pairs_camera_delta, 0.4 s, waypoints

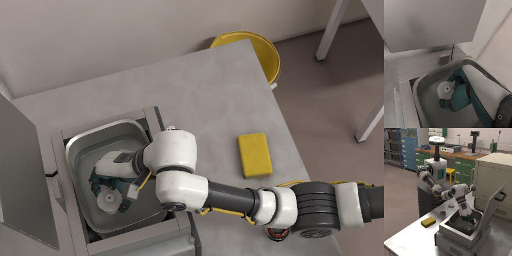R -165 142 1082, -20 72 67, -85 -47 25, 28, tips 15 15 125, 15 74 126, 6 44 68, -10 40 61, -21 40 55. Camera 1184, -1 -45 -89

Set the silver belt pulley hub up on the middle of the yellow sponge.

position x=+28 y=-55 z=-54 rotation rx=+0.0 ry=-3.2 rz=-6.9 grip=-15 thumb thumb_x=+2 thumb_y=+22 thumb_z=-4 index index_x=+2 index_y=-21 index_z=-5 middle middle_x=+0 middle_y=+0 middle_z=-4 ring ring_x=+0 ring_y=+1 ring_z=-4 little little_x=+0 little_y=+1 little_z=-3
